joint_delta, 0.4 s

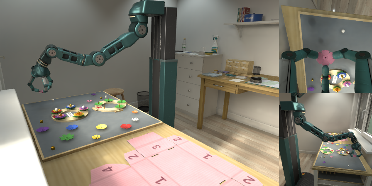R joints -5 54 56 -13 -71 -161, 703 34 101, 1 0 -100, -97 25 -1, 42, tips 0 -29 137, 25 15 136, -25 14 136. Torso joints 617. Base. Camera 660 1282 416, -40 -87 -28, -91 42 0

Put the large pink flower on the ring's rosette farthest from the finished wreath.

R455333828507338466497t500502499i498499499m501500500 B500500500
